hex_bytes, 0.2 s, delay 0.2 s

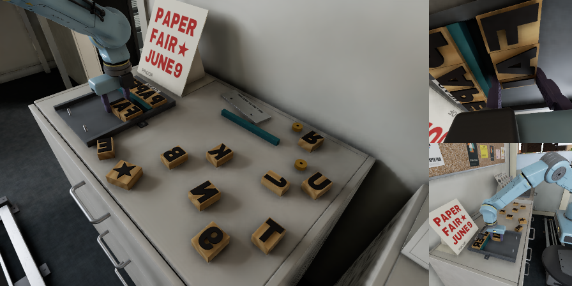R -243 412 631, 0 100 0, -71 0 -71, 49. Base. Camera 434, 2 67 74, 100 -2 0

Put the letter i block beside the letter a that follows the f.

7FF8017FC8008008001B5800800800
